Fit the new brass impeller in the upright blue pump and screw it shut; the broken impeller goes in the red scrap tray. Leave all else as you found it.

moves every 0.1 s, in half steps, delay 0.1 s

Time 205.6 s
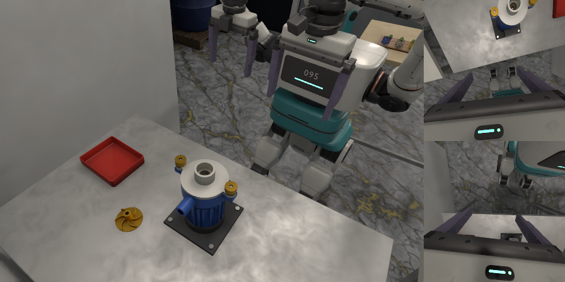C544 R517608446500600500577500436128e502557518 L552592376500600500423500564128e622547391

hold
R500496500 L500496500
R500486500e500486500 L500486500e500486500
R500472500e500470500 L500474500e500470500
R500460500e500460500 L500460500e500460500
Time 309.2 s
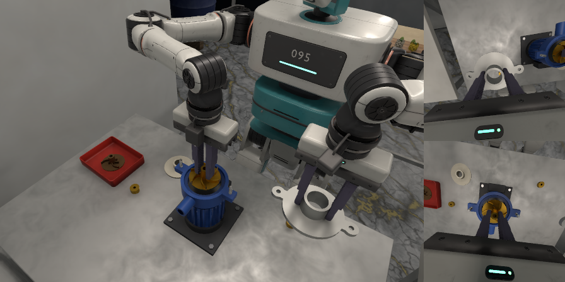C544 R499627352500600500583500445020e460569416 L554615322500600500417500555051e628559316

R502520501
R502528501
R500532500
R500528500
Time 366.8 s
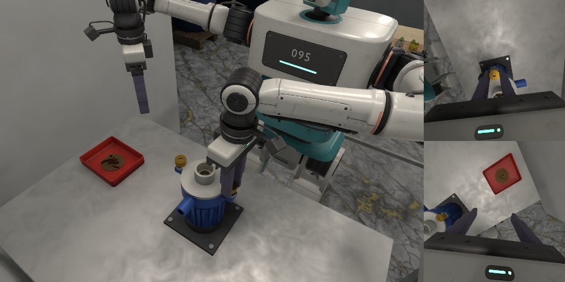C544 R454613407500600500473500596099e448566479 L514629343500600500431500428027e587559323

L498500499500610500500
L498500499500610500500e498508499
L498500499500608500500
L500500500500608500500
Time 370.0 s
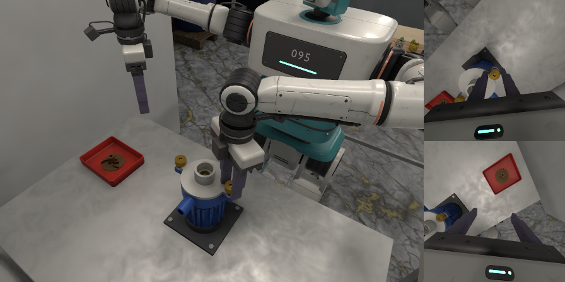C544 R454613407500600500473500596099e448566479 L514629343500600500552500415039e586554325

L500500500500390500500e501476510
L500500500500390500500
L500500500500392500500
L500500500500392500500
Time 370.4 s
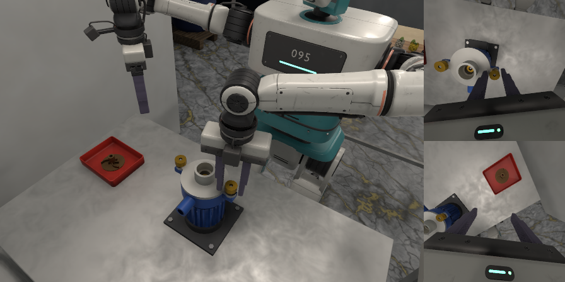C544 R454613407500600500473500596099e448566479 L514629343500600500598500482039e586549327

L500500500500392500500
L502500501500390500500
L500498500500396500461
L500500500500432500500
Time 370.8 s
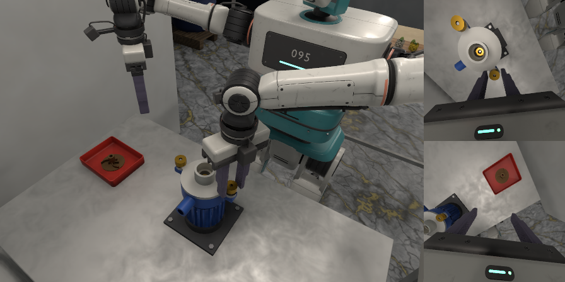C544 R454613407500600500473500596099e448566479 L514629343500600500579500561039e586545329

L500500500500470500500
L500500500501490498500
hold
L500500500500500500500
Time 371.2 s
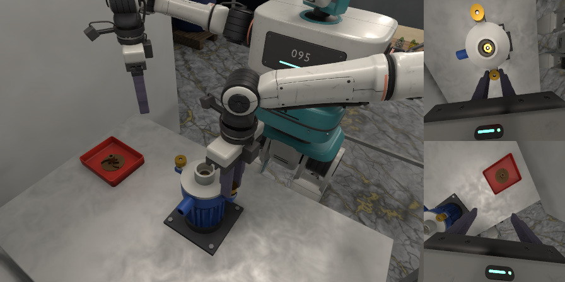C544 R454613407500600500473500596099e448566479 L514629343500600500563500578027e586543330

hold
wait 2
L500500500500546500500
L500500500500594500500
L500500500500608500500e502518489
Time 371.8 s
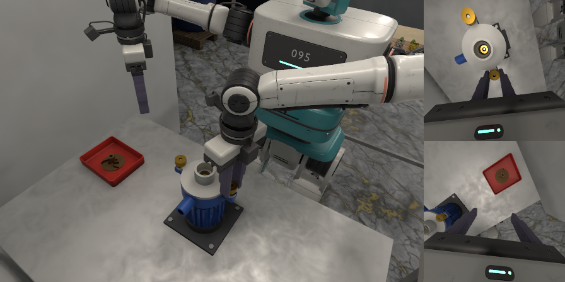C544 R454613407500600500473500596099e448566479 L514629343500600500580500560027e586544330

L500500500500608500500
L500500500500610500500
L498500499500610500500
L498500499500610500500
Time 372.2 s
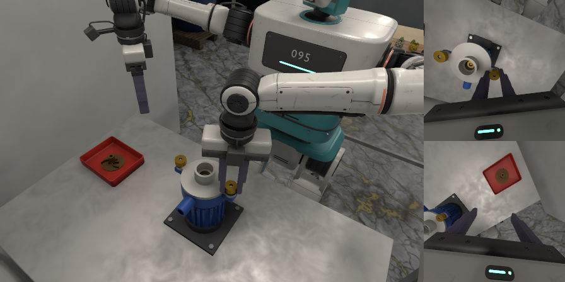C544 R454613407500600500473500596099e448566479 L514629343500600500598500481027e586549327

L498500499500610500500
L498500499500608500500
L498500499500608500500
L498500499500610500500e501512494
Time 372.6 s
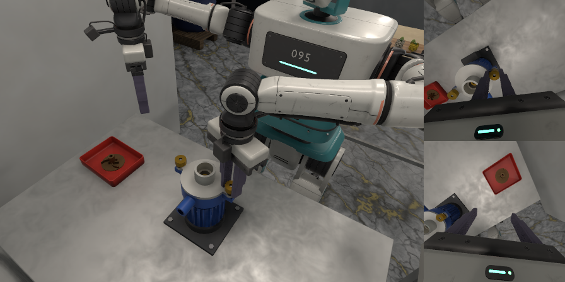C544 R454613407500600500473500596099e448566479 L514629343501600500552500414027e586554325

L498500499500610500500
L498500499500610500500
L497500501500610500500
L497500501500608500500
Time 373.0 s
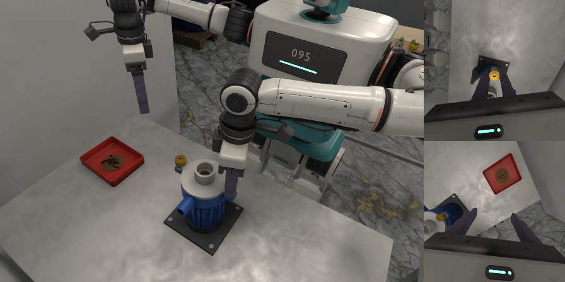C544 R454613407500600500473500596099e448566479 L514629343500600500470500404027e587557323

L497500501500608500500
L497500501500610500500
L497500501500610500500
L499500502500610500500e501508498
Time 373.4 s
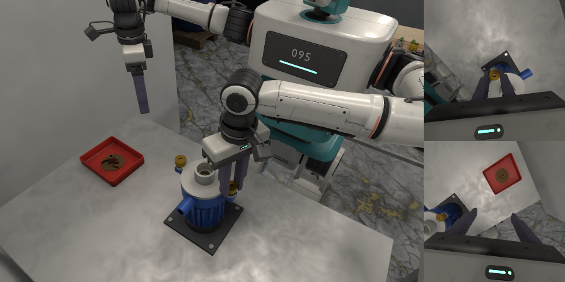C544 R454613407500600500473500596099e448566479 L514629342500600499409500458027e586561322

L499500502500610500500
L499500502500610500500
L499500502500610500500
L499500502500610500500
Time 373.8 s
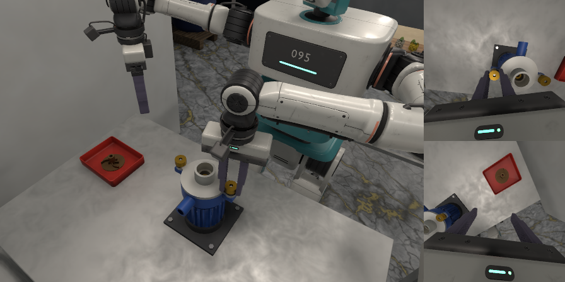C544 R454613407500600500473500596099e448566479 L514629343500600500408500539027e587564322

L499500502500608500500
L499500502500608500500
L500500500500602500512e497502501
L500500500500564500500
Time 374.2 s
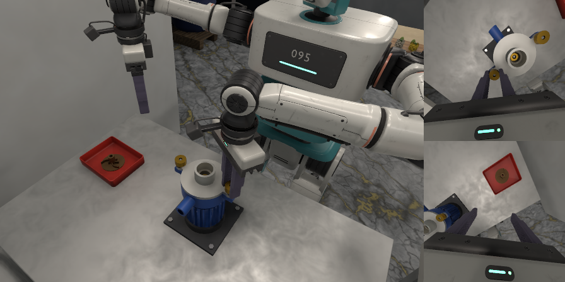C544 R454613407500600500473500596099e448566479 L514629343500600500467500594027e586567321

L500500500500522500500
hold
L500500500500492500500
L500500500500452500500
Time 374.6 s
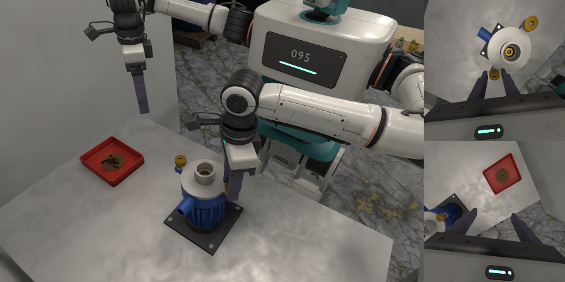C544 R454613407500600500473500596099e448566479 L514629343500600500484500599039e586566321

L500500500500412500500
L500500500500394500500
L500500500500390500500
L500500500500390500500
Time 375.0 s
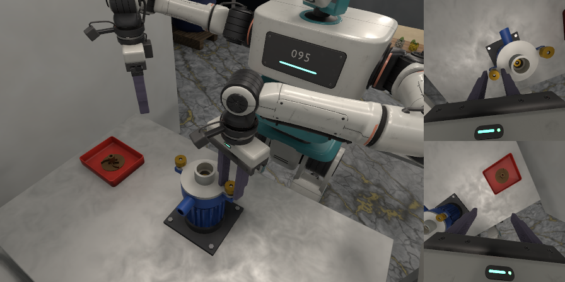C544 R454613407500600500473500596099e448566479 L514629343499600500427500568039e586565321

L500500500500392500500e501484503
L500500500500392500500
L500498500500390500500
L500500500502390501500
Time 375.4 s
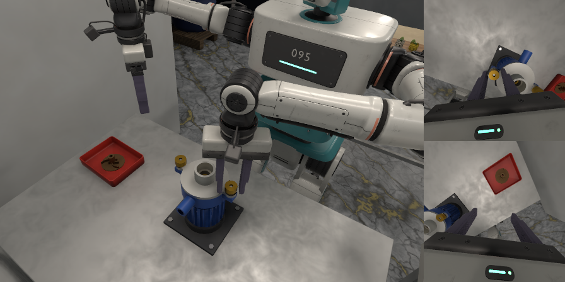C544 R454613407500600500473500596099e448566479 L514629343500600499400500492039e586562322

L500500500502390501500
L500500500500390500500e501482506
L500500500500392500500
L500500500500392500500
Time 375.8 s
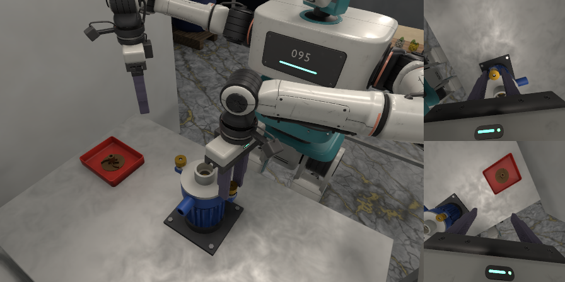C544 R454613407500600500473500596099e448566479 L514629343500600500440500420039e587560323

L500500500500390500500
L500500500500390500500
L500500500500392500500
L500500500500392500500e499476509
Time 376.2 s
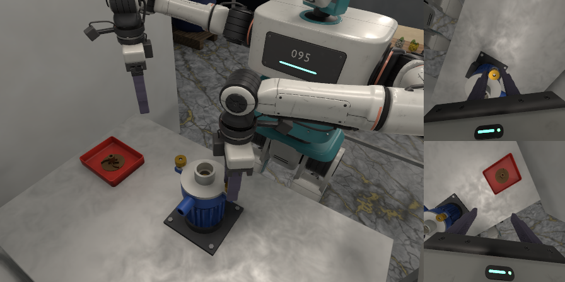C544 R454613407500600500473500596099e448566479 L514629342500600500519500402039e586557324

L502500501500390500500
L500498500500390500500
L500500500500392500500
L500500500500392500500
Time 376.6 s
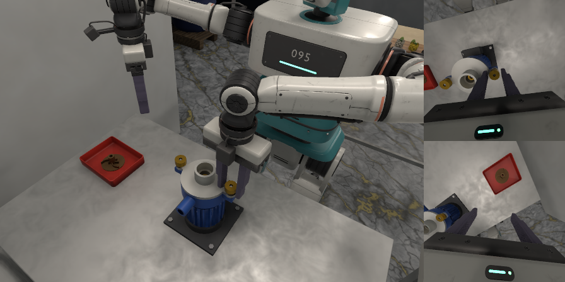C544 R454613407500600500473500596099e448566479 L514629343500600500586500448039e586552326

L500500500500390500500
L499500502500390500500
L500500500500392500500
L500500500500392500500e497472517
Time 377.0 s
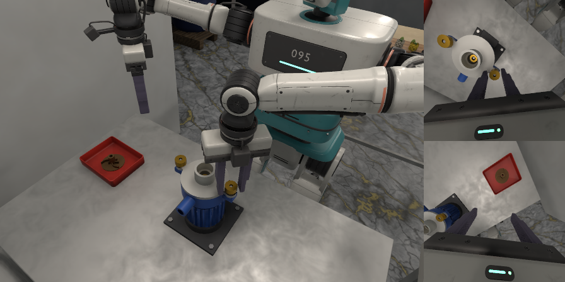C544 R454613407500600500473500596099e448566479 L514629343500600500596500529039e586548327

L500500500500398500461
L500500500500430500500
L502500501500468500500
L500500500500490500500
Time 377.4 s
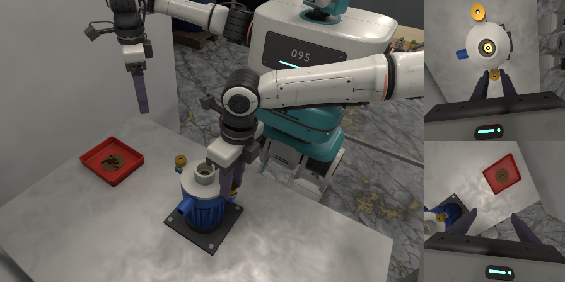C544 R454613407500600500473500596099e448566479 L514629343500600500561500580028e586543331

hold
hold
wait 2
L500500500500546500500
L500500500500594500500
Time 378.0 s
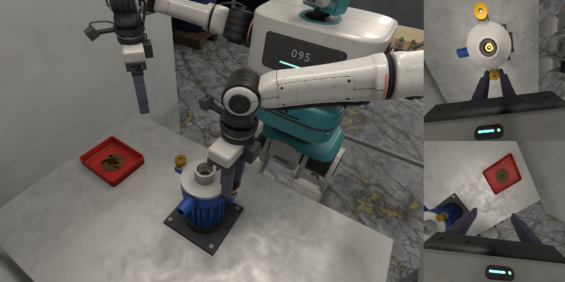C544 R454613407500600500473500596099e448566479 L514629343500600500563500578027e586543331

L500500500500608500500
L500500500500608500500
L500500500500610500500
L500500500500610500500
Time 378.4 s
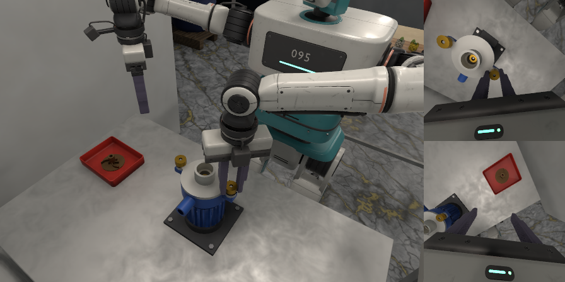C544 R454613407500600500473500596099e448566479 L514629343500600500600500507027e587548327

L500500500500610500500
L500500500500610500500
L500500500500608500500
L498500499500608500500e498512496
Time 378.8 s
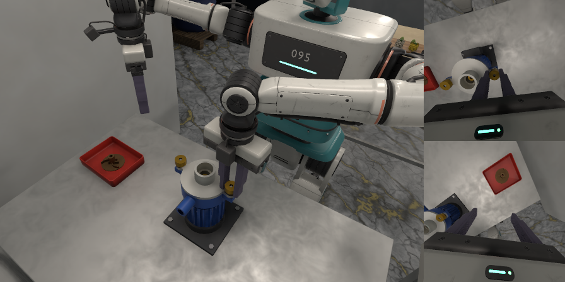C544 R454613407500600500473500596099e448566479 L514629343500600500572500430027e587553325

L498500499500610500500
L498500499500610500500
L498500499500610500500
L498500499499610502500
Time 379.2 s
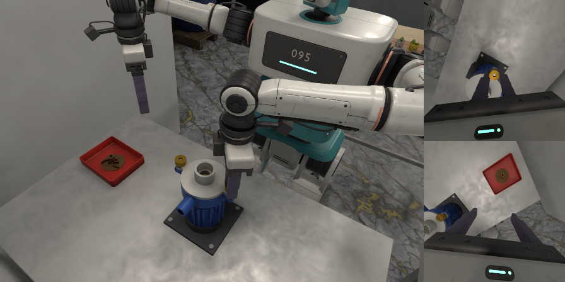C544 R454613407500600500473500596099e448566479 L514629343500600500496500400027e587557324

L498500499499610502500
L498500499500608500500
L498500499500608500500e498506499
L497500501500610500500
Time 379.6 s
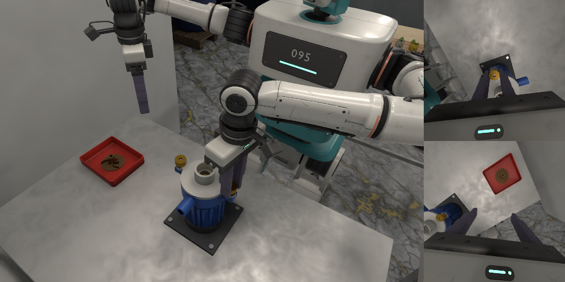C544 R454613407500600500473500596099e448566479 L514629343500600500424500436027e586561323

L499500502500610500500
L500500500500610500500
L500500500500610500500
L500500500500610500500
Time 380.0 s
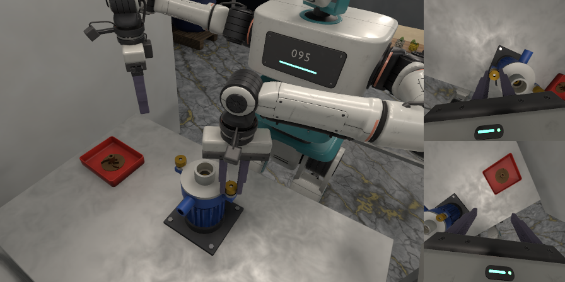C544 R454613407500600500473500596099e448566479 L514629343500600500401500514027e586563322

L499500502500610500500
L499500502500608500500
L499500502500608500500
L500500500500602500512
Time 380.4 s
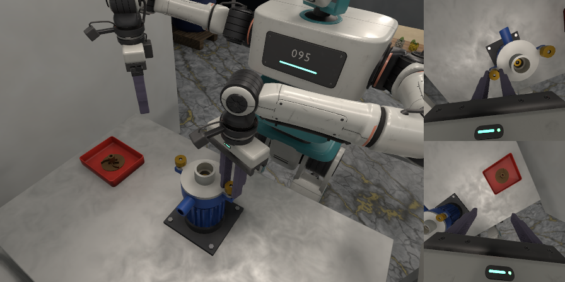C544 R454613407500600500473500596099e448566479 L514630343500600500444500583027e586566321

L500500500500564500500
L500500500500522500500
hold
hold
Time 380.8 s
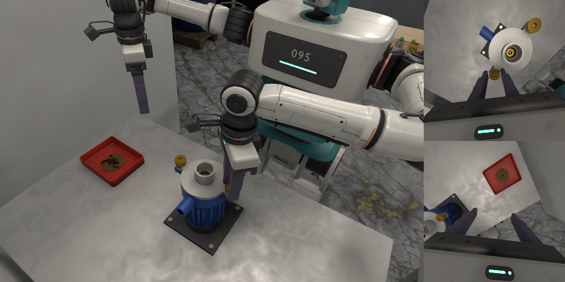C544 R454613407500600500473500596099e448566479 L514630343500600500480500598039e586567321

L500500500
L500500500500492500500e499492502
L500500500500454500500e502490501
L500500500500412500500
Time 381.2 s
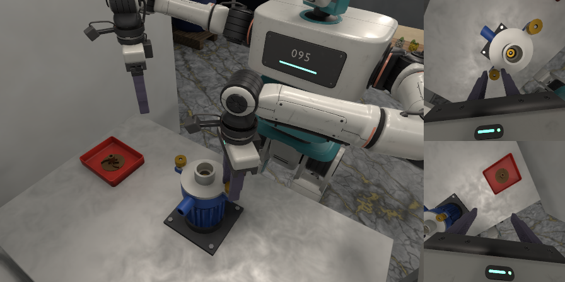C544 R454613407500600500473500596099e448566479 L514629343500600500473500596039e586567321

L500500500500394500500
L500500500502392501500
L500498500502390501500
L500500500500390500500e500482504
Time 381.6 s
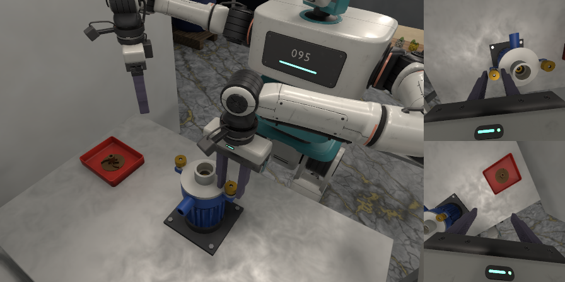C544 R454613407500600500473500596099e448566479 L514630343500600500412500548039e586565321

L500500500500390500500
L500500500500390500500
L500500500500392500500
L500500500502392501500
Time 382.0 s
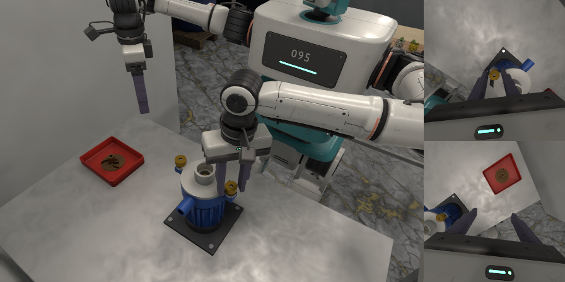C544 R454613407500600500473500596099e448566479 L514630343500600499406500466039e587562322

L500500500502390501500
L500500500500390500500e500484504
L500500500500392500500
L500500500500392500500
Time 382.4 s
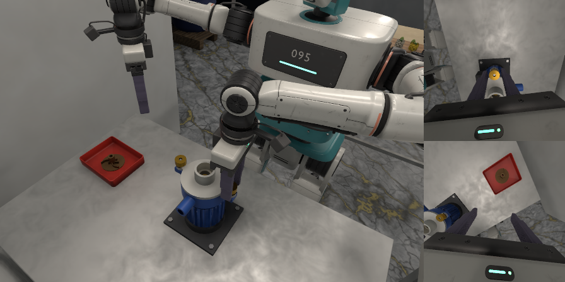C544 R454613407500600500473500596099e448566479 L514629343500600500462500407039e587559323

L500500500500390500500e497480508
L500500500500390500500
L500498500500390500500
L500500500500392500500
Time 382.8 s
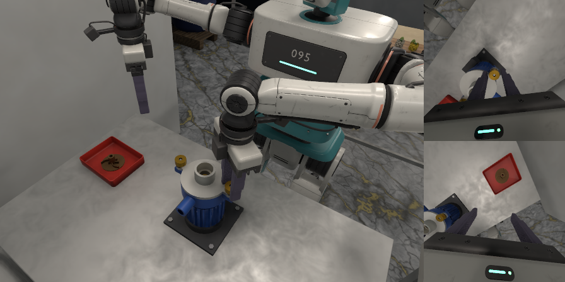C544 R454613407500600500473500596099e448566479 L514630343500600500544500410039e587555324

L500500500500392500500
L500500500500390500500
L500500500500390500500e497474512
L500500500500392500500
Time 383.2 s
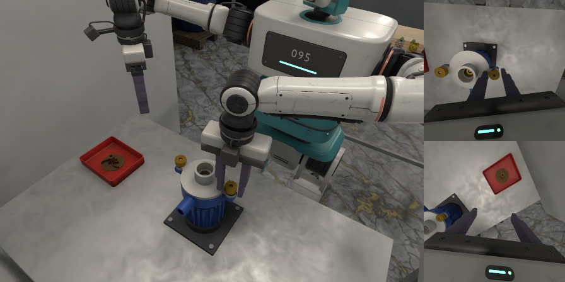C544 R454613407500600500473500596099e448566479 L514630343500600500596500472039e587552326

L499498502500392500500
L499500502500390500500
L500500500500390500500
L500500500500398500461
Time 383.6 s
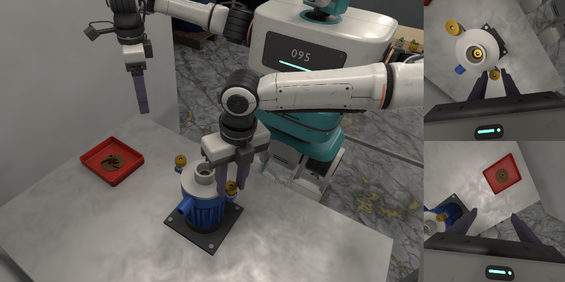C544 R454613407500600500473500596099e448566479 L514630343500600500585500553039e586546328

L500500500500432500500
L500500500500468500500
hold
hold
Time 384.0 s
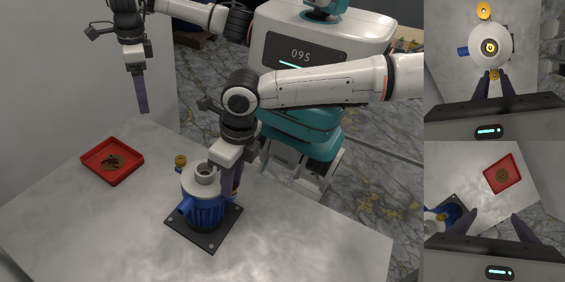C544 R454613407500600500473500596099e448566479 L514629343500600500555500584028e586543330

hold
hold
L500500500500546500500
L500500500500592500500
L500500500500606500500
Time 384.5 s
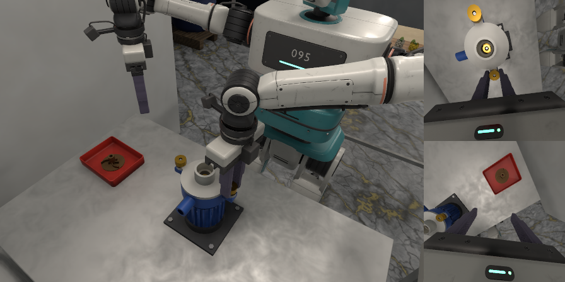C544 R454613407500600500473500596099e448566479 L514629343500600500573500568027e586544330

L501500498500606500500
L501500498500608500500
L501500498500608500500
L501500498500608500500e500514493
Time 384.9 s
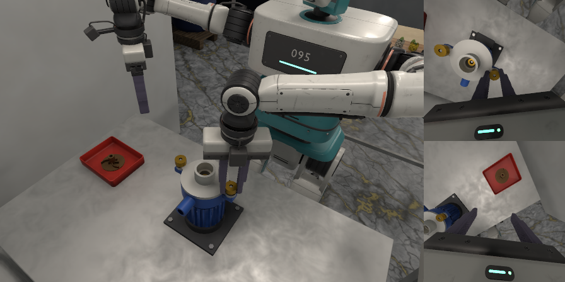C544 R454613407500600500473500596099e448566479 L514629343500600500600500492027e587550326

L501500498500608500500
L501500498500608500500
L501500498500608500500
L501500498500608500500
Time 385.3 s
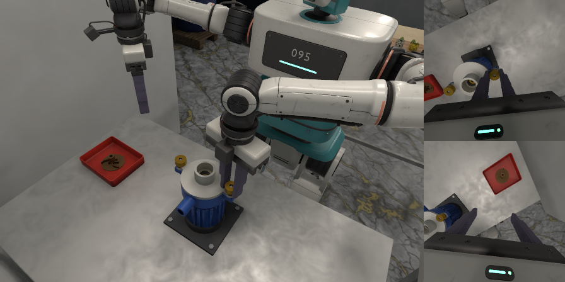C544 R454613407500600500473500596099e448566479 L515629343500600500562500421027e587554325

L499500497500608500500
L498500499500608500500
L498500499500608500500
L498500499500608500500
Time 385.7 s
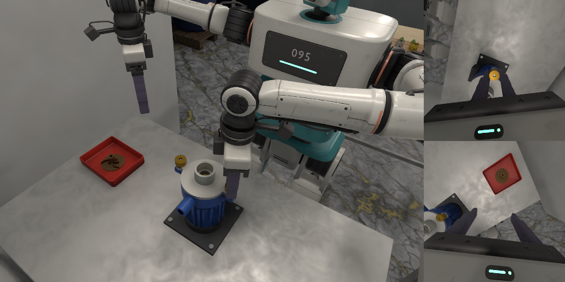C544 R454613407500600500473500596099e448566479 L515630343500600500484500401027e587558323

L498500499500608500500e501508498
L498500499500608500500
L498500499500608500500
L498500499500608500500
